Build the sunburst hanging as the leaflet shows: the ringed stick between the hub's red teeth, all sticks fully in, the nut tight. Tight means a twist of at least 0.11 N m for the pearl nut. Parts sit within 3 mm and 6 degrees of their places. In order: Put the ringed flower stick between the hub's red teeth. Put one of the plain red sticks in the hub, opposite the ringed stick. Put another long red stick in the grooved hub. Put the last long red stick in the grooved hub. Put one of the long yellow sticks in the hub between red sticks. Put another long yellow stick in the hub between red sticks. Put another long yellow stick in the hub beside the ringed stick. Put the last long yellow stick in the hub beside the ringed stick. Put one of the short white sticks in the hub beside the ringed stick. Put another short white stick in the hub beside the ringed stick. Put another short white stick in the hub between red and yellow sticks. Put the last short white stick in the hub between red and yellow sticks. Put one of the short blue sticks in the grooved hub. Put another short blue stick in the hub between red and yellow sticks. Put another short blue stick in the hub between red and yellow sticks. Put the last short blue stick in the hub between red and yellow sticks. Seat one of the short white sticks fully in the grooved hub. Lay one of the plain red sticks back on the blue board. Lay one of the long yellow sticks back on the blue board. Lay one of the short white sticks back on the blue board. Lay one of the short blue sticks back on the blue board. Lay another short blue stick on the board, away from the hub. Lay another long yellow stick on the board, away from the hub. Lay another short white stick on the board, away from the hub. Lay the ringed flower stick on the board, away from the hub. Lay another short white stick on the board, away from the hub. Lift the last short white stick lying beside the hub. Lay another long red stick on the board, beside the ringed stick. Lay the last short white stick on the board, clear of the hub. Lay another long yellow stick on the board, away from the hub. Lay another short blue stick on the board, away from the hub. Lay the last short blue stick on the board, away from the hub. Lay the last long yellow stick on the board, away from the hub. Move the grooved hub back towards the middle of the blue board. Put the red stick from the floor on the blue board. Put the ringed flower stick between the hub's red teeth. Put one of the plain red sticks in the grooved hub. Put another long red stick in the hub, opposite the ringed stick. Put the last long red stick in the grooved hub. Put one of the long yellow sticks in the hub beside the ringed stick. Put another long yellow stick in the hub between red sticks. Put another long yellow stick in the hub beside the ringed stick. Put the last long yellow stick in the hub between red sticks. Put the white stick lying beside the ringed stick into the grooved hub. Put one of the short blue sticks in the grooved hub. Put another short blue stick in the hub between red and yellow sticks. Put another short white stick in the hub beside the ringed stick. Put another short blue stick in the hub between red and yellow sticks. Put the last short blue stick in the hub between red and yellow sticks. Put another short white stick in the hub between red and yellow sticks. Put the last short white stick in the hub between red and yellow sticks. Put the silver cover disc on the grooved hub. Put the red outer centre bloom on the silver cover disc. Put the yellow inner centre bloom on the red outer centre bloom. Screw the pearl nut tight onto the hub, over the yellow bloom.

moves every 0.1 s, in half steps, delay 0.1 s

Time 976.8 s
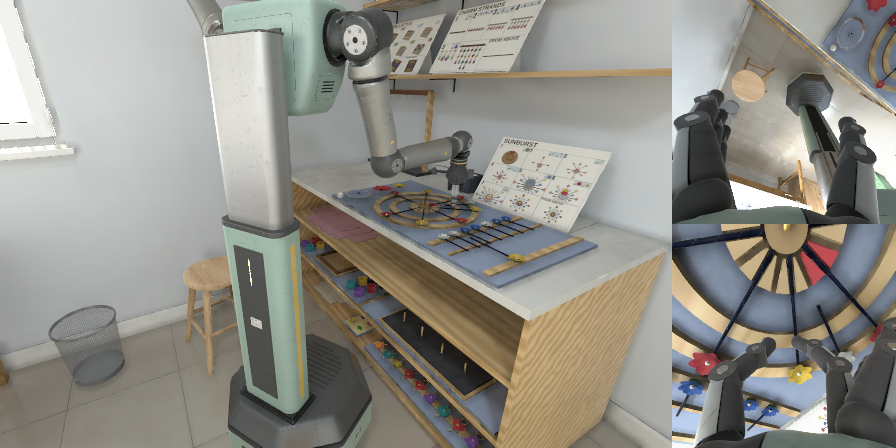C522 R614610568504599510537489592017t500481645i523603629m500516647r477598633e537560511 L445498640500600500585500447126t500576645i523426647m500426647r477426647e377424610

R506494383500532500500
R505496377500534500500
R504498375497534499500r500503498
R506498374497534499500
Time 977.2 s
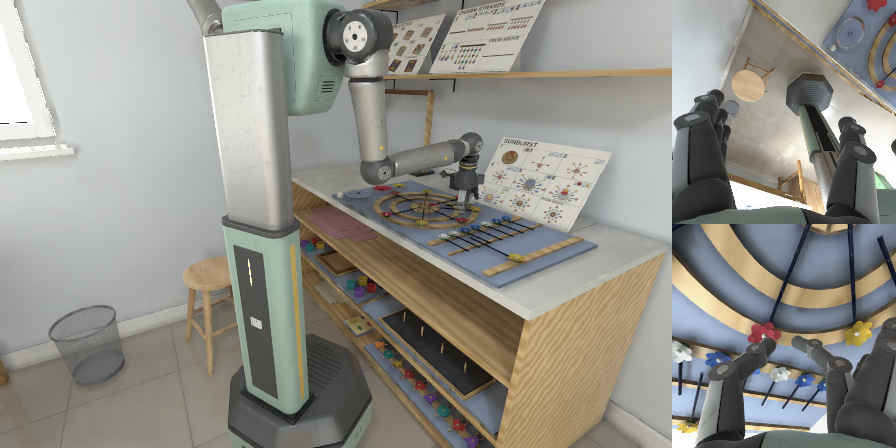C522 R615609542507599509559489580017t500481645i523603629m500516647r477597634e528563502 L445498640500600500585500447126t500576645i523426647m500426647r477426647e377424610

R506498374500534500500r500504496
R506498374500534500500r500504496
R506502374497536499500
R506508378497534499500
